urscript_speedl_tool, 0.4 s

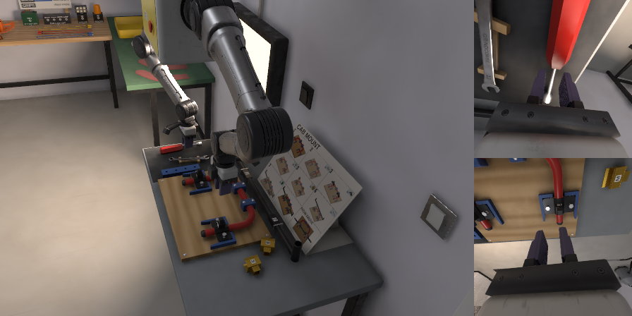R 1 787 927, 0 100 0, 43 0 -90, 23. L -170 961 1435, 0 100 0, -42 0 91, 26. Base. Camera 993, 3 58 81, 100 -6 0

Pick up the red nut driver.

speedl(in_tool([0.000, 0.000, 0.000, 0.00, 0.00, 0.00]), a=5) # right
rq_move(192) # right
speedl(in_tool([0.000, -0.002, 0.031, 0.00, 0.00, 0.00]), a=5) # left
rq_move(184) # left
set_base([0.000, 0.000, 0.000])
